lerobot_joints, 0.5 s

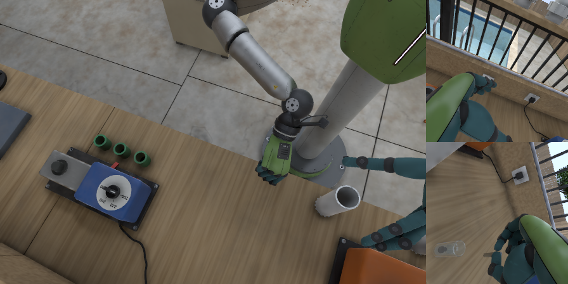R joints 79 22 -93 109 32 -68 39, 535 45 116, 39 -20 -90, 60 79 8, 0, tips 18 36 106, 19 53 108, 7 44 68, -10 41 60, -21 40 54. L joints 96 57 -63 128 52 -95 138, 541 205 445, 68 -49 -55, -56 -83 5, 96, tips 15 12 123, 21 -106 124, 4 -106 125, -13 -107 122, -28 -104 102. Camera 730 134 855, -18 -32 -93, -78 62 -7
{"right_j1.pos": 78.7, "right_j2.pos": 21.7, "right_j3.pos": -93.2, "right_j4.pos": 109.0, "right_j5.pos": 32.0, "right_j6.pos": -67.7, "right_j7.pos": 38.5, "right_grip.pos": 0, "right_thumb_x.pos": 17.5, "right_thumb_y.pos": 35.9, "right_thumb_z.pos": 105.8, "right_index_x.pos": 19.0, "right_index_y.pos": 52.9, "right_index_z.pos": 107.7, "right_middle_x.pos": 6.5, "right_middle_y.pos": 43.7, "right_middle_z.pos": 67.7, "right_ring_x.pos": -9.8, "right_ring_y.pos": 41.0, "right_ring_z.pos": 60.0, "right_little_x.pos": -21.3, "right_little_y.pos": 40.0, "right_little_z.pos": 54.3, "left_j1.pos": 95.7, "left_j2.pos": 56.7, "left_j3.pos": -62.9, "left_j4.pos": 127.8, "left_j5.pos": 51.5, "left_j6.pos": -94.8, "left_j7.pos": 137.6, "left_grip.pos": 100, "left_thumb_x.pos": 15.0, "left_thumb_y.pos": 11.9, "left_thumb_z.pos": 123.1, "left_index_x.pos": 21.1, "left_index_y.pos": -105.6, "left_index_z.pos": 124.2, "left_middle_x.pos": 4.0, "left_middle_y.pos": -106.2, "left_middle_z.pos": 125.3, "left_ring_x.pos": -12.6, "left_ring_y.pos": -106.9, "left_ring_z.pos": 121.5, "left_little_x.pos": -28.2, "left_little_y.pos": -104.3, "left_little_z.pos": 102.2}

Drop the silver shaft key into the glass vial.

{"right_j1.pos": 81.5, "right_j2.pos": 17.7, "right_j3.pos": -99.6, "right_j4.pos": 112.4, "right_j5.pos": 25.4, "right_j6.pos": -72.8, "right_j7.pos": 34.4, "right_grip.pos": 0, "right_thumb_x.pos": 17.7, "right_thumb_y.pos": 37.9, "right_thumb_z.pos": 104.9, "right_index_x.pos": 19.2, "right_index_y.pos": 50.5, "right_index_z.pos": 106.5, "right_middle_x.pos": 6.5, "right_middle_y.pos": 43.7, "right_middle_z.pos": 67.3, "right_ring_x.pos": -9.9, "right_ring_y.pos": 40.6, "right_ring_z.pos": 60.1, "right_little_x.pos": -20.3, "right_little_y.pos": 40.2, "right_little_z.pos": 55.0, "left_j1.pos": 95.7, "left_j2.pos": 56.8, "left_j3.pos": -62.9, "left_j4.pos": 127.8, "left_j5.pos": 51.5, "left_j6.pos": -94.8, "left_j7.pos": 137.6, "left_grip.pos": 100, "left_thumb_x.pos": 15.0, "left_thumb_y.pos": 11.9, "left_thumb_z.pos": 123.1, "left_index_x.pos": 21.1, "left_index_y.pos": -105.6, "left_index_z.pos": 124.2, "left_middle_x.pos": 4.0, "left_middle_y.pos": -106.2, "left_middle_z.pos": 125.3, "left_ring_x.pos": -12.6, "left_ring_y.pos": -106.9, "left_ring_z.pos": 121.5, "left_little_x.pos": -28.2, "left_little_y.pos": -104.3, "left_little_z.pos": 102.2}
